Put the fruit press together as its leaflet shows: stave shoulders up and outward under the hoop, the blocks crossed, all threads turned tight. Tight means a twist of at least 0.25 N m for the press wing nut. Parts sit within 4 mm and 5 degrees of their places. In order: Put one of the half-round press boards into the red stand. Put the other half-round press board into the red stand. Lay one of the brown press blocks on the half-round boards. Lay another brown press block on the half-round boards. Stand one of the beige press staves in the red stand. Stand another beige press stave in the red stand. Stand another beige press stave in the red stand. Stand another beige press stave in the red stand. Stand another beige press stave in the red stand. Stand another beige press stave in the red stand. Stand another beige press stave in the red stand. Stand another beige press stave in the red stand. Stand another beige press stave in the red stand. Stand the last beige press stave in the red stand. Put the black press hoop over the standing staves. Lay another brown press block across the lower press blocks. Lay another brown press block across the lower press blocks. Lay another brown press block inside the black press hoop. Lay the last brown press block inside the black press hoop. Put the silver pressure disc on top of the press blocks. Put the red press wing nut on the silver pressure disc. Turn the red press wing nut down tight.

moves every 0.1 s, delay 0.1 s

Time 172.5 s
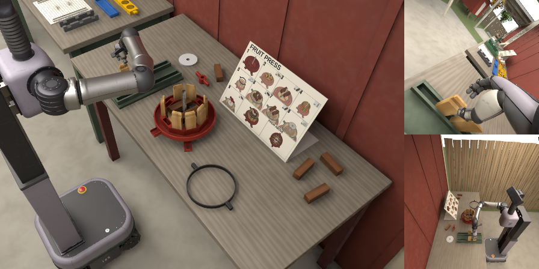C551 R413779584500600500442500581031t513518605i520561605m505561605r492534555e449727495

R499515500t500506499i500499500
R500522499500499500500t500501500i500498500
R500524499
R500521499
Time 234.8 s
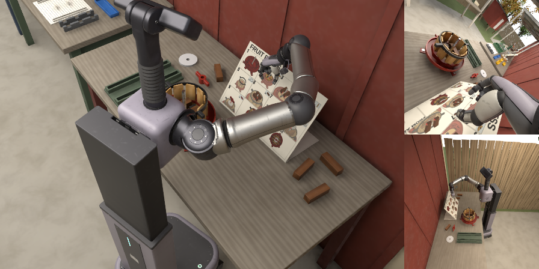C551 R561747518506600494422508562024t513514604i513564606m505537562r492534555e567701436

R509477491499512499500
R519471483499517499500
R528473475499520499500
R535479470499522499500
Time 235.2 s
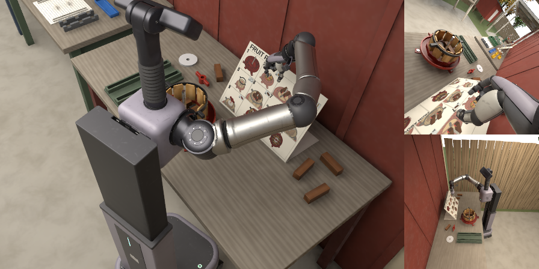C551 R567739513505600493434509575024t513514604i513564606m505537562r492534555e567698429

R538484468499523499500
R539490467499523499500
R539494467498523499500
R540499467498523499500e500509473
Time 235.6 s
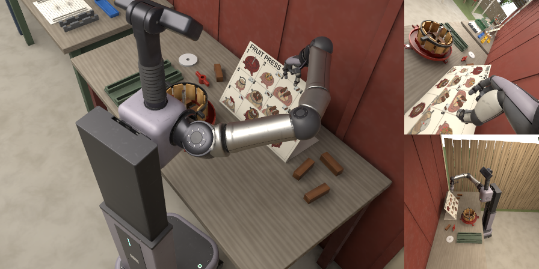C551 R579735503504599491454510588024t513514604i513564606m505537562r492534555e567697420

R540502467498523499500e500511475
R540507467498523499500
R540510467498522499500
R539514468498522499500
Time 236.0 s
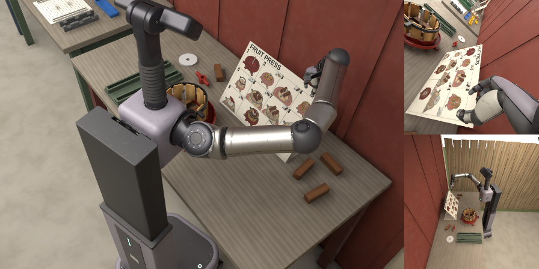C551 R596737490501599487484513598024t513514604i513564606m505537562r492534555e566701409

R538517469498523499500
R536522470498523499500
R535526471498523500500
R533530472499523500500
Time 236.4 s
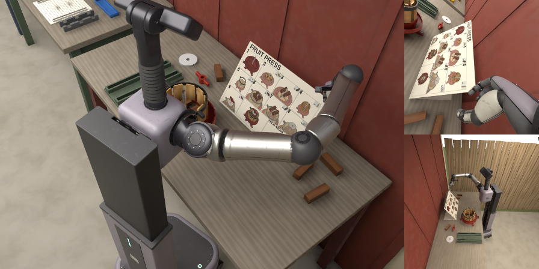C551 R609744479498599485512515598024t513514604i513564606m505537562r492534555e566705403

R530533474499523500500
R528537477498522499500
R525540479498522500500
R522544482498522500500
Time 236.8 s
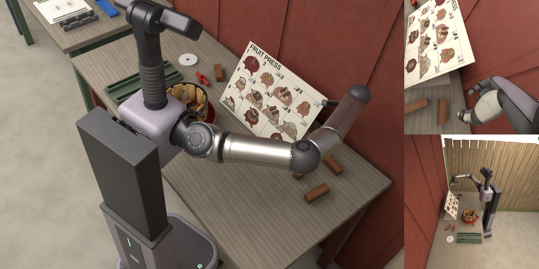C551 R618755471494599485535516592024t513514604i513564606m505537562r492534555e566708400

R519546484499523500500
R516548486499523500500e502513500
R514549488499523500500
R511550490499523500500
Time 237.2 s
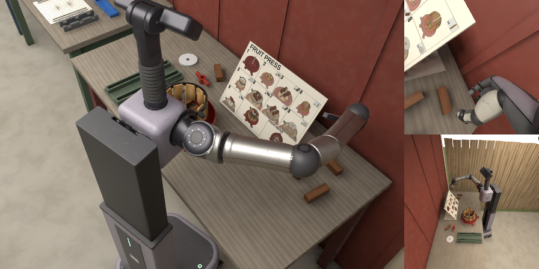C551 R626774465488598486561519577024t513514604i513564606m505537562r492534555e566713400

R508551493499523500500
R505551495499522501500
R503549497499521501500
R502542498499516500500
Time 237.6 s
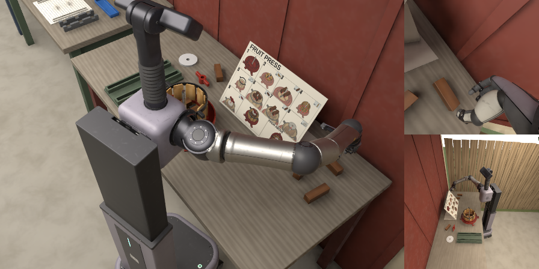C551 R628792463483598488579521557024t513514604i513564606m505537562r492534555e568715406

R501531499499511500500
R499518500
R499507500
hold
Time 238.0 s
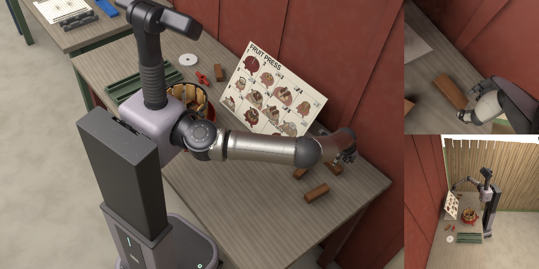C551 R629801463482598489584521549024t513514604i513564606m505537562r492534555e569716410

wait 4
R499498501
hold
hold
Rt500499500i500501500m500500501
Rt500494501i501508501m499500510
Rt500486502i503516501m499512530
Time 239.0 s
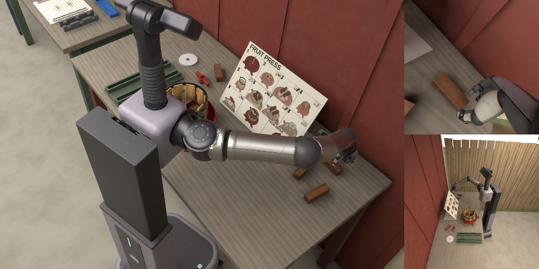C551 R629801463482598489584521549024t513514604i513564606m505537562r492534555e570716410

Rt500479500i505518500m499531540
Rt500482498i503514498m500549531
Rt500489497i504510497m501537513
Rm501524501
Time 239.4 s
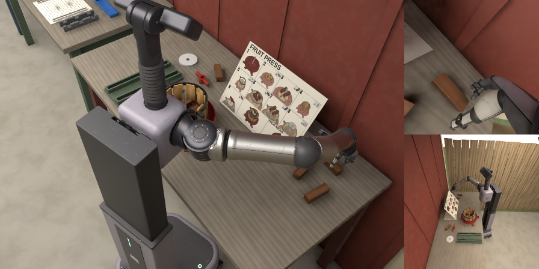C551 R629800463482598489584521549073t513493604i517584606m504573606r492534555e570716410

Rm501511499
hold
Rt500499500
R499503500t500513501i500494500m500491500
